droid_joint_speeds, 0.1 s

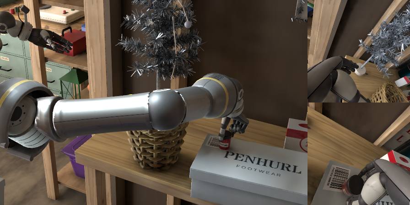R joints -44 109 31 74 109 -49 12, 546 -547 154, -16 16 -98, 94 -26 -19, 32, tips 12 8 104, 12 70 105, 5 37 60, -8 34 51, -18 33 47. L joints 61 42 -32 121 71 -70 101, 524 49 342, -2 -93 -38, -95 -10 29, 81, tips 13 10 103, 18 -89 104, 3 -89 105, -11 -90 102, -24 -88 86. Torso joints 298. Camera -630 -897 915, 78 40 -47, 46 -89 1

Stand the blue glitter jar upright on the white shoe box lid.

[0.05, 0.00, 0.00, 0.01, -0.02, -0.05, 0.01, 0.60, 0.000, 0.000, 0.000, 0.000, 0.000, 0.000, 0.000, 0.000, 0.000, 0.000, 0.000, 0.000, 0.000, 0.000, 0.000, 0.00, 0.00, 0.00, 0.00, 0.00, 0.00, 0.00, 0.00, 0.000, 0.000, 0.000, 0.000, 0.000, 0.000, 0.000, 0.000, 0.000, 0.000, 0.000, 0.000, 0.000, 0.000, 0.000, 0.000]
